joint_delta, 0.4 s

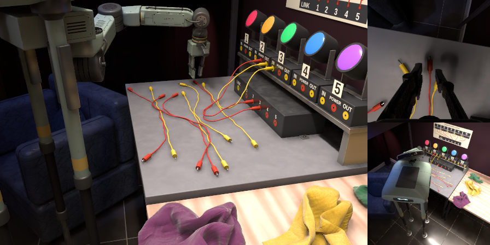R joints -50 105 92 94 -95 -92 -113, 777 68 58, 6 17 -98, 94 -34 0, 26. Torso joints 619. Base. Camera -224 -979 516, 60 67 -44, 75 -66 0

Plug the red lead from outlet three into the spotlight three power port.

R506479516504522514490496
